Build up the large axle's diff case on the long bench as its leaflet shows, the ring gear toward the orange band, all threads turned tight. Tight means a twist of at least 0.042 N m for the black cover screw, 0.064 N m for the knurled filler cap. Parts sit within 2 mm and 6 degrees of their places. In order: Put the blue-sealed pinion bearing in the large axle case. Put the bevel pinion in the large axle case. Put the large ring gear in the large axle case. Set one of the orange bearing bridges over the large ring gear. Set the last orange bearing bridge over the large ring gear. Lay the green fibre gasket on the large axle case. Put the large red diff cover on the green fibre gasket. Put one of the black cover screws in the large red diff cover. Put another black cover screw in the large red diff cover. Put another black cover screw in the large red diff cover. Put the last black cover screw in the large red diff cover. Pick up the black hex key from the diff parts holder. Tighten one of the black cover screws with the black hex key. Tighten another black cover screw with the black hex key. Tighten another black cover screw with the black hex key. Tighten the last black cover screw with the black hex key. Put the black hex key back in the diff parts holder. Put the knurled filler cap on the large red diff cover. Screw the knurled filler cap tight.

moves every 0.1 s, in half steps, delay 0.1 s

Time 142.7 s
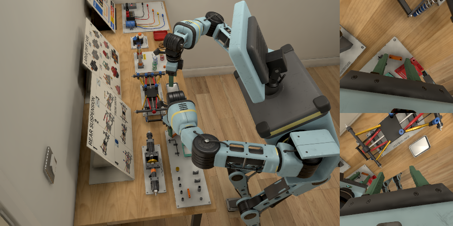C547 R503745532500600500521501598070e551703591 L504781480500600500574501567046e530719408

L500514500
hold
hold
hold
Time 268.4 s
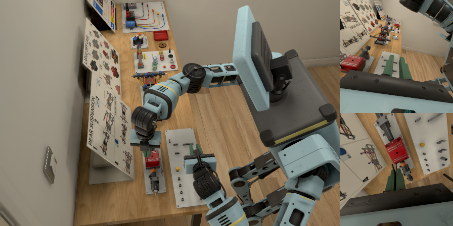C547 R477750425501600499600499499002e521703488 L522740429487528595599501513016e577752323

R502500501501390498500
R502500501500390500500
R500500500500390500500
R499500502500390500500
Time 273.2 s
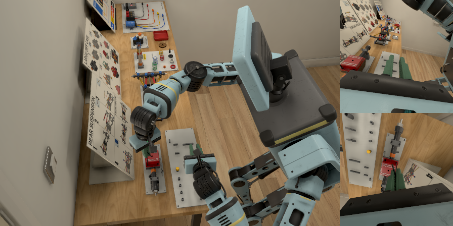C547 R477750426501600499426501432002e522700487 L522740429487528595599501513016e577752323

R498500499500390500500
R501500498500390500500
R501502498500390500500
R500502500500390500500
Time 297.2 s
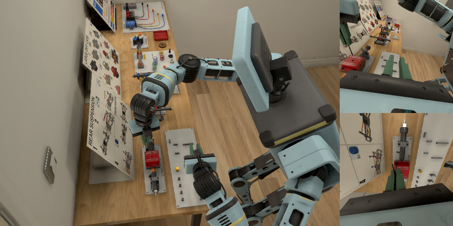C547 R475750442501600499596499528002e517704505 L522740429487528595599501513016e576752322

R502506501500606500500
R500506500500604500500
R500502500500604500500
R500502500500604500500
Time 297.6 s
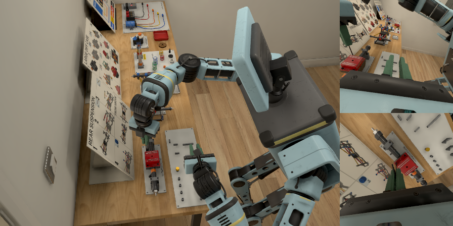C547 R475751442501600499587499452002e517704505 L522740429487528595599501513016e576752322

R500502500500604500500
R500502500500604500500e503490499
R500502500500602500500
R500502500499602497500
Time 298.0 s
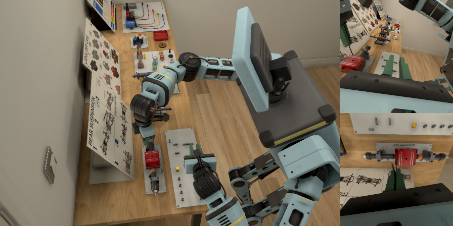C547 R475751442500600500527500404002e518703505 L522740429487528595599501513016e576752322

R500502500498604499500
R502502501500604500500
R500502500500604500500
R500502500501604498500
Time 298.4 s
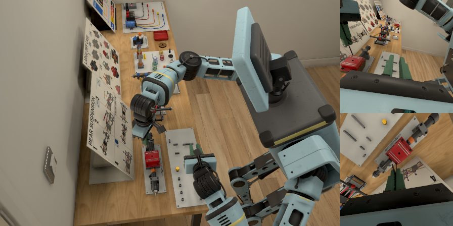C547 R475751442500600500452500413002e518701505 L522740429487528595599501513016e576752322

R500502500500604500500
R500502500500604500500e503490499
R500502500498604499500
R500502500500604500500
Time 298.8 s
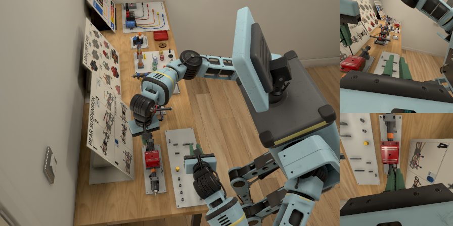C547 R475751442501600500404501473002e518700505 L522740429487528595599501513016e576752322

R500502500500596500500
R500502500500560500500
hold
hold
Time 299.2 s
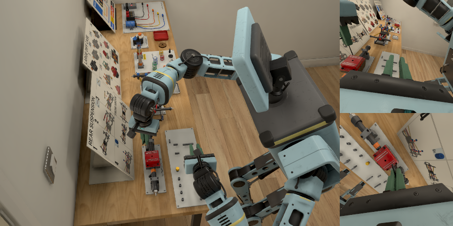C547 R475751442501600499404501528002e519698505 L522740429487528595599501513016e576752322

R500502500500500500500
hold
hold
R500496500
R500492500500492500500
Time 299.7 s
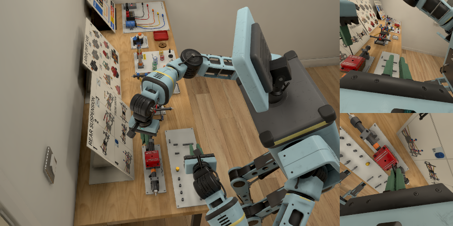C547 R475751442501600499404501529002e519698505 L522740429487528595599501513016e576752322

R500492500500454500500
R500492500500412500500
R500496500500394500500
R498500499500390500500
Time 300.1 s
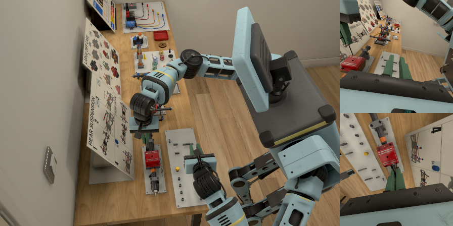C547 R475749442501600499401501485002e519699505 L522740429487528595599501513016e576752322

R498502499500390500500
R501502498500390500500
R501500498500390500500
R500500500500390500500
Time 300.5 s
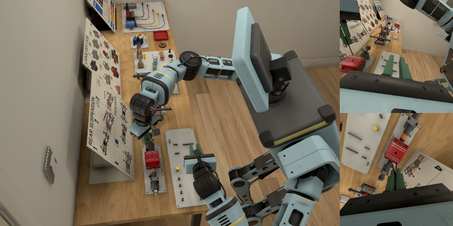C547 R475750442501600499444500417002e518701505 L522740429487528595599501513016e576752322

R500500500500390500500
R500500500500390500500
R500500500500390500500e500498500
R501500498500388500500
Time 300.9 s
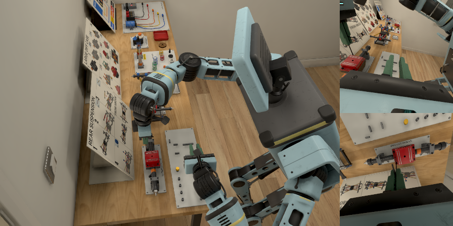C547 R475750442501600500524500403002e518702505 L522740429487528595599501513016e576752322

R501500498500390500500
R503502499500390500500
R500500500500390500500
R499500502500390500500
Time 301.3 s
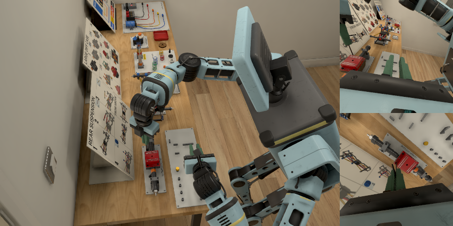C547 R475750442501600500588499453002e518703505 L522740429487528595599501513016e576752322

R500500500501390498500
R502500501501392498500
R500500500500390500500
R500500500500388500500
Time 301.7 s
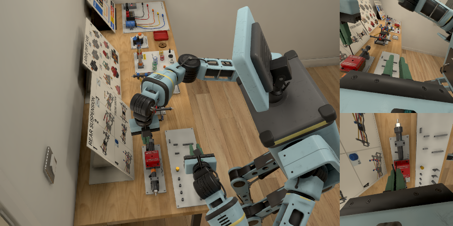C547 R475750442501600500594499534002e517704505 L522740429487528595599501513016e576752322

R500500500500390500500
R500500500500390500500
R499500502500390500500
R499500502501390498500
